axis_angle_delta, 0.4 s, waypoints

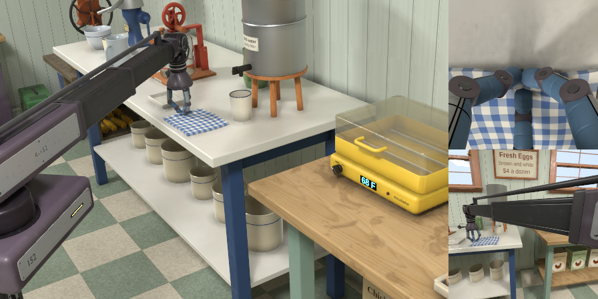R 116 975 16, 0 0 -100, 97 26 0, 6, tips 0 -10 147, 6 3 147, -15 8 146. Camera 835 -933 785, -26 87 -42, 96 26 -8

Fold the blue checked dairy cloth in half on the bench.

position: -0.1 0.1 -0.1; rotation: 0.68 0.73 0.03 0.3; gripper: 0.0; thumb: 0.0 0.9 0.0; index: -0.6 -0.3 0.0; middle: 0.0 0.0 0.0
